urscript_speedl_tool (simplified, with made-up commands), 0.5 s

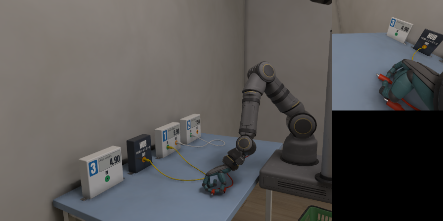R 149 485 903, -17 90 -41, -93 0 38, 1, tips 16 28 90, 16 47 91, 6 37 53. Base. Camera 489, -1 18 98, 100 5 0

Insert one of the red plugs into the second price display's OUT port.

speedl(in_tool([-0.088, 0.040, -0.119, -0.14, -0.01, 0.36]), a=5)
rq_move(255)
set_thumb([-0.001, -0.010, 0.005])
set_index([-0.004, 0.012, 0.007])
set_middle([0.000, 0.000, 0.000])
set_base([0.000, 0.000, 0.000])
